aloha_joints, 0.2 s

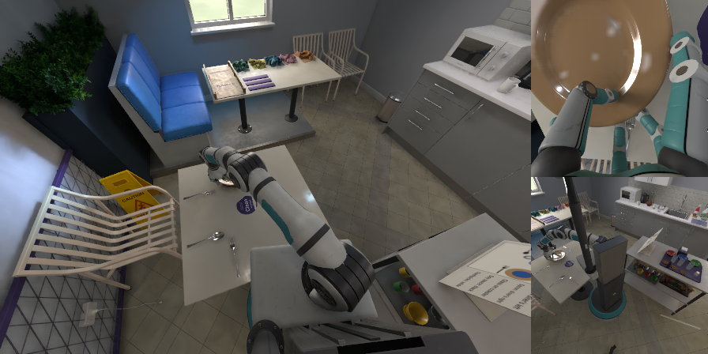R joints -35 77 49 -6 53 -101, 652 394 58, 7 -6 -100, -76 64 -9, 15, tips 0 -16 143, 99 -31 140, 10 13 142, -8 12 143, -103 -33 138. Torso joints 751. Base. Head -5 54. Camera 16 183 947, 58 -5 -81, -9 -100 0
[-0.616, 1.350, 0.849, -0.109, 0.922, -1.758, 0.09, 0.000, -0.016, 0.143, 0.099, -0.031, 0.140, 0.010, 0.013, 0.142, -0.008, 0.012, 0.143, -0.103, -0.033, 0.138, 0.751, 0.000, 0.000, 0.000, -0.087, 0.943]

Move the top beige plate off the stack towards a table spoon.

[-0.618, 1.336, 0.867, -0.117, 0.912, -1.759, 0.00, 0.000, -0.002, 0.135, 0.093, -0.030, 0.144, 0.003, 0.004, 0.137, -0.001, 0.002, 0.137, -0.102, -0.033, 0.138, 0.751, 0.000, 0.000, 0.000, -0.088, 0.942]
